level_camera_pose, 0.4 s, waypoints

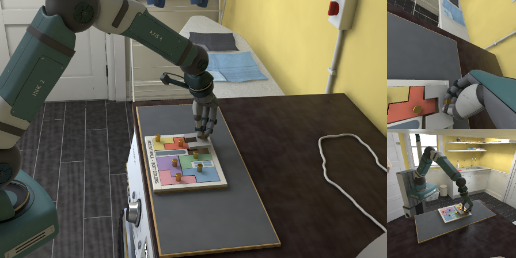R 61 706 1106, -6 95 -30, 55 29 78, 7, tips 15 35 124, 24 58 126, 6 57 125. Base. Camera 1809, 3 53 85, 100 -5 0
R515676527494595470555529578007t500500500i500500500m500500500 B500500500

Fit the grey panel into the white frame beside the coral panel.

R515678527493595470555529578000t501505499i499496499m500498499
